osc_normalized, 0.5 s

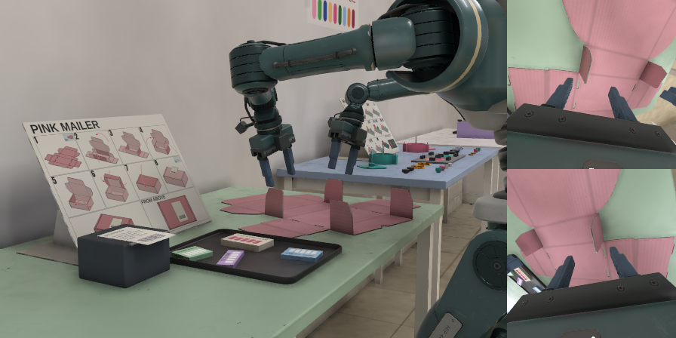R 522 -122 109, 0 31 -95, -1 -95 -31, 66. L 525 109 110, 1 -30 -95, -1 -95 30, 66. Base. Camera -505 1108 326, 74 -66 -14, -66 -75 -1

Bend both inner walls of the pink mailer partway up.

[-0.409, -0.626, -0.117, -0.240, -0.011, -0.005, -0.20, -0.416, 0.626, -0.117, 0.236, -0.011, 0.002, -0.21, 0.000, 0.000, 0.000]
